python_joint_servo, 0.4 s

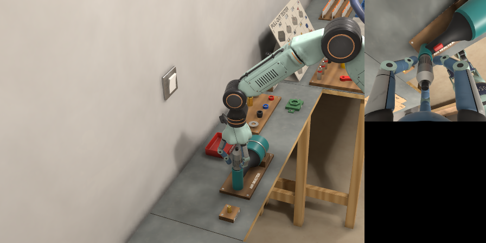R joints -20 27 95 -4 50 170, 480 172 951, 1 0 -100, -85 -53 -1, 37, tips 0 -26 147, 23 14 146, -23 14 146. Torso joints 263. Base. Camera -221 1320 1983, 52 -66 -54, -81 -58 -8
arm.servo_j([-0.341, 0.468, 1.653, -0.071, 0.875, 2.962])
arm.gripper.move(0.037)
arm.move_thumb(0.000, -0.026, 0.147)
arm.move_index(0.023, 0.014, 0.146)
arm.move_middle(-0.023, 0.014, 0.146)
torso.move(0.263)
base.move(0.000, 0.000, 0.000)

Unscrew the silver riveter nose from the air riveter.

arm.servo_j([-0.341, 0.467, 1.653, -0.070, 0.875, 2.955])
arm.gripper.move(0.029)
arm.move_thumb(0.000, -0.021, 0.147)
arm.move_index(0.020, 0.012, 0.147)
arm.move_middle(-0.020, 0.012, 0.147)
